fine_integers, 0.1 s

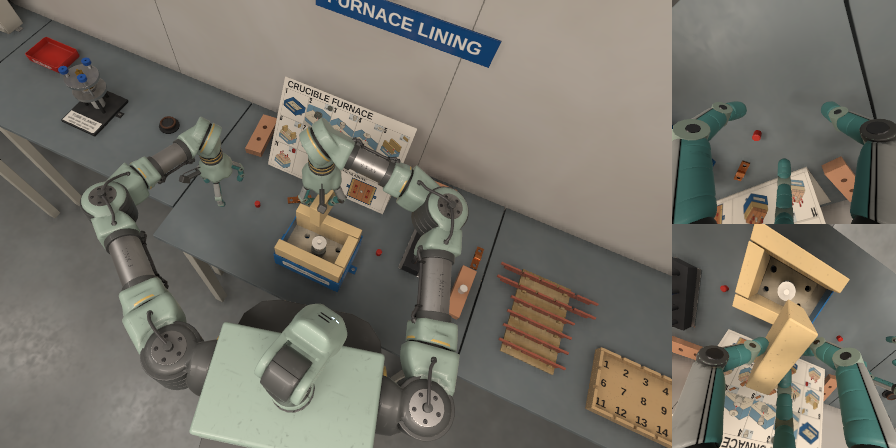R 499 48 1046, 6 -1 -100, 31 95 1, 34, tips 0 -28 146, 20 13 146, -20 12 145. L 564 358 881, 1 0 -100, 25 97 0, 94, tips 0 55 147, 48 -28 147, -48 -27 147. Base. Camera -28 -37 1953, 45 3 -89, 19 -98 6
49923,4797,104572,4791,30479,-7,3386,0,-2791,14629,1985,1256,14612,-1996,1221,14514,56407,35806,88067,3943,31107,-8,9435,0,5500,14697,4782,-2775,14671,-4804,-2727,14676,0,0,0

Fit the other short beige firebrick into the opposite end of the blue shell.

47800,10818,102639,4259,30566,-13,1897,0,-930,13821,1223,-43,14065,-1286,112,14061,56413,35780,88070,3944,31107,11,9464,0,5484,14694,4833,-2795,14645,-4842,-2738,14675,2,-6,0
